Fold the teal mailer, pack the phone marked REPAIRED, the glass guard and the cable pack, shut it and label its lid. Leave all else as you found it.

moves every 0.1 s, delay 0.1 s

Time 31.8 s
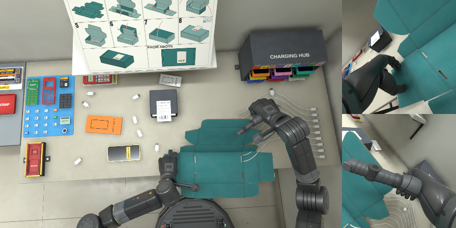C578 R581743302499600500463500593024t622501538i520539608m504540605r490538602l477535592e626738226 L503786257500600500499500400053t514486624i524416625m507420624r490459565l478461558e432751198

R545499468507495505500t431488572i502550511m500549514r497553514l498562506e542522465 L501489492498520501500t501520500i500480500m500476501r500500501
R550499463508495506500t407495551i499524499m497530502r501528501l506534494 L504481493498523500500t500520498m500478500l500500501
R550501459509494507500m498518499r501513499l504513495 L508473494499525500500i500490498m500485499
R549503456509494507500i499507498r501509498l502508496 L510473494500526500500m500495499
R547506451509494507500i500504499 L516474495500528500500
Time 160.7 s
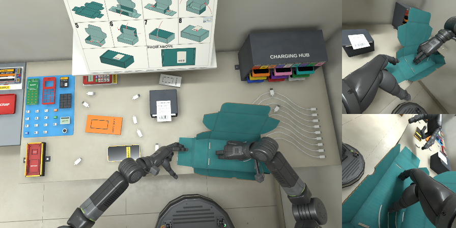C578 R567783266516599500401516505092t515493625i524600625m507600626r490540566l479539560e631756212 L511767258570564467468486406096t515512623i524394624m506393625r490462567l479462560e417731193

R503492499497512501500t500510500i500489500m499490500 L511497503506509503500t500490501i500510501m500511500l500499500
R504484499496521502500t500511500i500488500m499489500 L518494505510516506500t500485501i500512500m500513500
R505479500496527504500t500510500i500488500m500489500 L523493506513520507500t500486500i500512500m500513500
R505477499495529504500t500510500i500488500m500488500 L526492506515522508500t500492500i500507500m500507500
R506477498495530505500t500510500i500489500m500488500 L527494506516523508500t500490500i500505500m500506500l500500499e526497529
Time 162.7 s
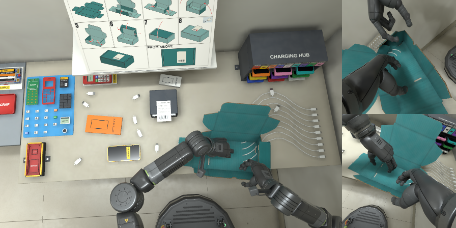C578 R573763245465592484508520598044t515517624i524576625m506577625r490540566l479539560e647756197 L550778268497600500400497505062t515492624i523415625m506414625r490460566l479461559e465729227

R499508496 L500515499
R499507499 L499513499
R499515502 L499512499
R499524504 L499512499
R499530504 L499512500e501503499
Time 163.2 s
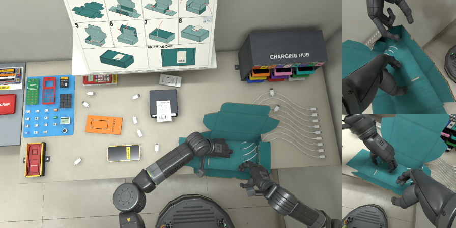C578 R573770244465592483508520598044t515517624i524576625m506577625r490540566l479539560e648758194 L550785268497600500400497505062t515492624i523415625m506414625r490460566l479461559e466733226

R499525503 L499510500
L498510500
R499504501 Li500498501m500498501
hold
Li500497501m500497501
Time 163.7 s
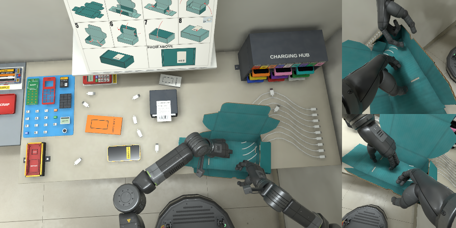C578 R573778245465592483508520598044t515517624i524576625m506577625r490540566l479539560e648761189 L551786268500600500400500505061t515492624i524416625m507416624r490460566l479461559e466734226

Lm499496501
Li500496500
R500499501
hold
Li500495501m500497502
R500499501 Lm500497502
hold
L498510499i500494500
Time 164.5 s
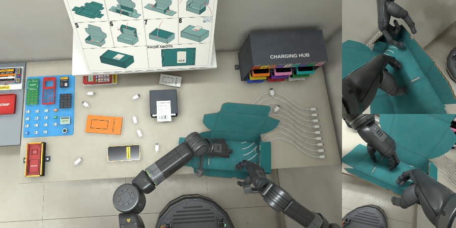C578 R573778245465592484508520598044t515517624i524576625m506577625r490540566l479539560e648761189 L551786269500600500400500505062t515492624i524416626m506414625r490460566l479461559e466734226

Rt500502500i500498500m500498500
R500499502t500505500i500495500m500495500
R500498503 Li499494499
R500498503t500505500i500495500m500495500 Li499493499m500498501
R500498503t500504500i500495500m500495500
R500498503t500504500i500495500m500495500 Li500497500
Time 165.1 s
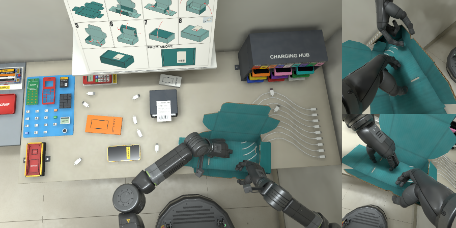C578 R573777246465592484508520598034t515522624i524571625m506572625r490540566l479539560e648761190 L551786269500600501400500505064t515492624i523412625m506414625r490460566l479461559e466734226

R500498504t500499500i500495500m500495500 Li500500501
R500499504i500495500m500495500 Li500501500m500497502
R500499504i500495500m500495500 Lt499499500i501502500
R500499504i500495500m500495500 Lm500497502
R500498504i500495500m500495500 Li501503500
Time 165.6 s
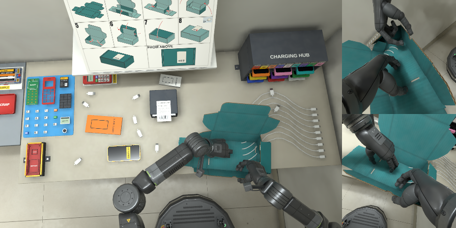C578 R573777247465592484508520598028t515520625i524563626m506564625r490540566l479539560e648760191 L551786269500600501400500505065t515493624i523410625m506415625r490460566l479461559e466734226

R500499504i500495500m500495500 Li500504500
R500499504i500494500m500495500
R500499504i500494500m500495500 Lt500498501i500504501m500496503
R500499504i500494500m500495500 Li500504501
R500499504i500495500m500495500 Lm500495503
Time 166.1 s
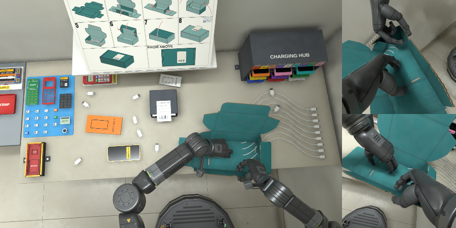C578 R574777249465592484508520598021t515520625i524555626m506556625r490540566l479539560e647760192 L551786269500600501400500505064t515493624i524412625m506415625r490460566l479461559e466734226

R500500504t500507499i500498499m500499499l500500499 Lt500499500i500501500m500497502
R499501503t501517497i498495497m500496497r500500499l500500498 Lt500496500i500502500m500501500l500500499
R499502502t502527492i497490494m499492494r500500497l501500497 Lt501490499i499504499m500504499r500500497l500500498
R499502501t503532489i497488493m499488493 Lt501486499i499506500m500506499l500500497
Rm499491495r500500497l501501497 Lt501488499m500505499r500500497
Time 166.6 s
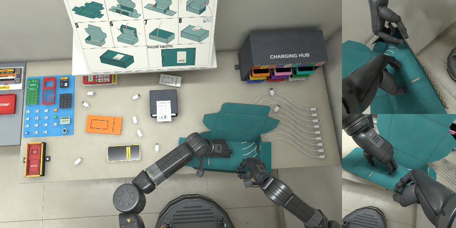C578 R574777250465592484508520598002t516531623i522546623m506550623r491540565l479539558e647760192 L551786269500600501400500505062t515492625i524414625m506416625r490460565l479461559e466734226

Rt502524491i497488495m499490496r500500497 Lt500493499m500502500r500500497l501500497
Rt502525490i495488495l500500498 Lt500501500i500504500m500498500r500500497
Rt502526490i495487495m499488495r500500497l500500498 Lt500504500m500497501l500499498
R498501500t503527489i497486494l500500498 L494510499t500506501i500502501m500497501r500499498
R495501500500498500500r499500497l500501498 L490510498500498503500m500497501r500499500
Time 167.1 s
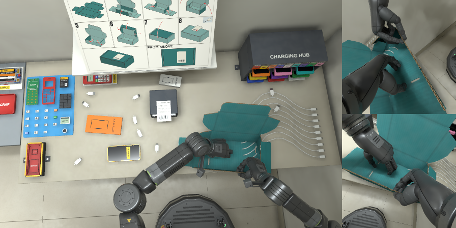C578 R574777251465592484508520598000t516533623i523545624m505547623r491540560l479540555e647760192 L551786268500600500400500505052t515483624i524414625m506419624r490460561l479460555e466734226

R490501500500497500500 L484510497500496503500t500506501r500499501l500500501
R485501501500495500500t503529488i496489494r500501498l500501498 L479510496500495503500t500506500i500502500m500498500r500500502l500501502
R482501501499494500500 L476510496500495503500r500500503l501501503
R481501502499493500500 L475510495500494503500
R481501502500493500500r499501499l500501499 L475510495499493503500r500500502
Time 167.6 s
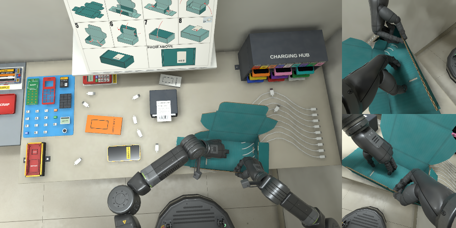C578 R570777251466592482503520598000t516532623i523544624m506545623r490541557l478541552e644761194 L546786268500600501400500499060t515488624i523411625m506415625r490459562l478461556e460734224

R481500502500493500500 L475510495499493502500t500502500m500500501l500500501
R483500502500494500500 L477510495499494502500r500500501
R485500502500495500500m499492495r500502499 L480510495499495503500l500500501
R489500502500496500500 L485510496499497503500r500500501
R493500501 L490510497
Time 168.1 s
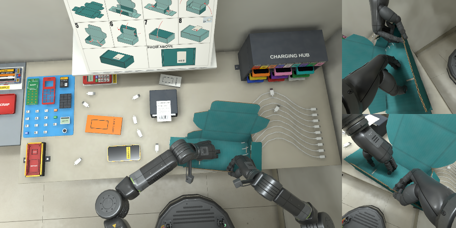C578 R563777252468593479493520598000t517532623i524544624m506544622r490542556l478542551e640762199 L537786266500600501401500488062t514490624i524412625m506414625r490459564l479461558e451734220

hold
hold
hold
R499497500t502530487i494487493m500493496 L496497501491490500500
R499495500 L496485505483480497500e500492503
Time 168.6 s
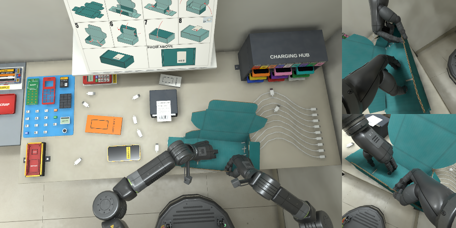C578 R561777252468592479491520598000t517532623i524545624m505544622r490543556l478542551e638762200 L536786266500600501401500487063t514491624i523412625m506415625r490459565l479461558e449734220

R499495500 L494473509478471494500e496488502
L492465510476468492500t501501500r500500501l500500501e491487499
R501498499i495486493m501492495 L481467507475466491500e481491493
R503499500 L470473505473465490500m500499500e472495486
R503499501 L458482504473463490500e465498479
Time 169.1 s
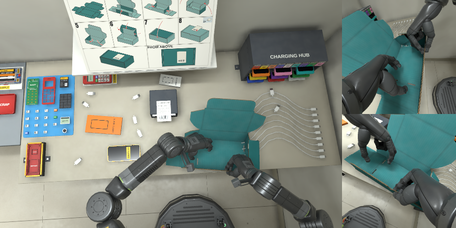C578 R561775252468592479491520598000t517532623i523545624m504544623r490543556l478542551e638762200 L531773269520593468419497442062t515491624i524415626m506415626r490459566l479461559e445730219

R503500501 L452488504472462489500e462499474
R503500501 L449495506472463489500
R504500501 L450500508473465490500
L455503511478472492500
L461505513485480495500
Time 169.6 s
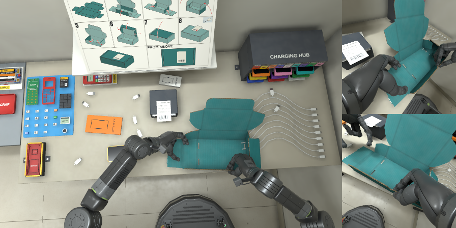C578 R563775253469593479491520598000t517532623i523545624m505544623r490543556l478542551e640761200 L510769271559567455462473411062t515492624i524415626m506414626r490459566l479461559e429730208

L468506514493490497500
Rt501529488m500492495 L474506513
L483503509500500500500
hold
hold
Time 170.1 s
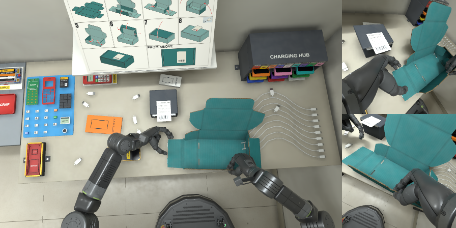C578 R563775253469593479491520598000t516532624i523545624m505545623r490543556l478542551e640761200 L497771277567560457473466410062t515492624i524415626m506414626r490459566l479461559e426731204

hold
hold
hold
R500500498
R501500497
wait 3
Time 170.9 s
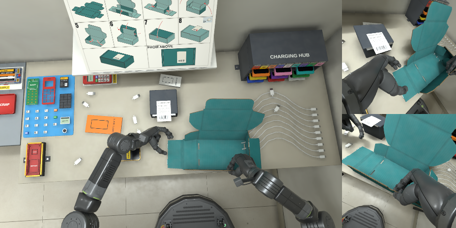C578 R563776253469593479491520598000t516532624i523545624m505545623r490543556l478542551e640761199 L497771277567560457473466410062t515492624i524415626m506414626r490459566l479461559e426731204

Li500499500
Lt500506501i500492499m500497500r500500501
Lt498520498i499478494m500485497r499501512l501501507
Lt498532492i498470490m499469491r497478541l499494528
Lt501537483i498464483m498462485r496436546l494461545
Lt500526485m498473488r497414526l490421523
Lt500515489i499486491r500433502l490423499
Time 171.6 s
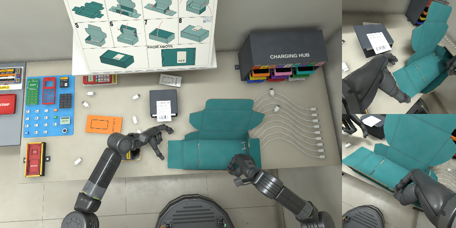C578 R563776253469593479491520598000t516532624i523545624m505545623r490543556l478542551e640761199 L497771277567560457473466410096t514521618i522384616m505386618r488441606l478455588e426731204

Lt500508492m499493495l496450480
Lr501487493l500483486
Lt501501498r499504505l499504504
Lr499508506l499504505
Lr498512506l497508509
